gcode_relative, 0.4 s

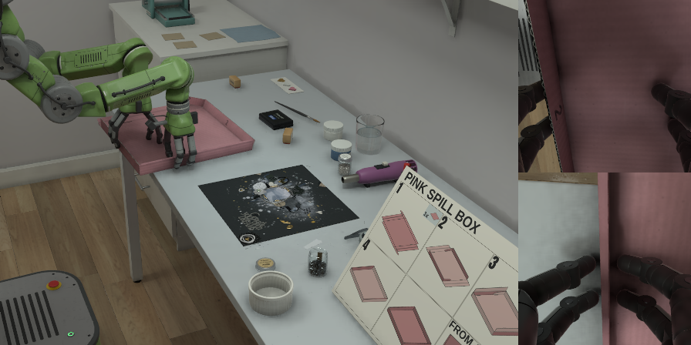R 493 -161 767, 0 0 -100, -6 100 0, 18, tips 18 -15 145, 18 19 145, -18 19 145, -18 -14 145. L 413 11 771, -9 -1 -100, 100 -1 -9, 86, tips 18 49 147, 18 -54 147, -18 -52 147, -18 70 146. Base. Camera -48 -1785 1651, 38 79 -48, 90 -43 1

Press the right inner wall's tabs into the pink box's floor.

T1 G91 G1 X0.6 Y0.1 Z8.1 A0.0 B0.0 C0.0 S28.9
T1 M100 (thumb) 0.0 -0.5 0.2
T1 M100 (index) 0.0 -1.1 0.6
T1 M100 (middle) 0.0 -2.1 0.6
T1 M100 (ring) 0.0 0.1 0.7
T2 G91 G1 X0.0 Y0.3 Z0.0 A0.0 B0.0 C0.0 S72.0
